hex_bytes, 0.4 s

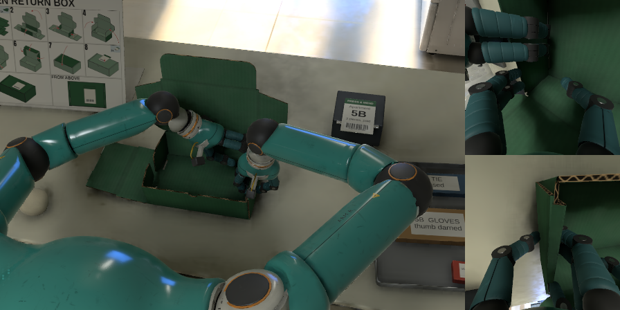R -10 1032 810, -11 97 23, -97 -15 19, 4, tips 0 -11 145, 12 11 147, -12 10 145. L -39 994 870, 68 74 1, -71 65 29, 60, tips 0 39 145, 12 -41 147, -12 -37 147. Base. Camera 1061, -4 75 66, 100 6 0

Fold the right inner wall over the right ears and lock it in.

800800800800800800FFB8007D481380082580F80083C8227CE73F75D800800800A8080080080080080E7F98007F27F8800800800
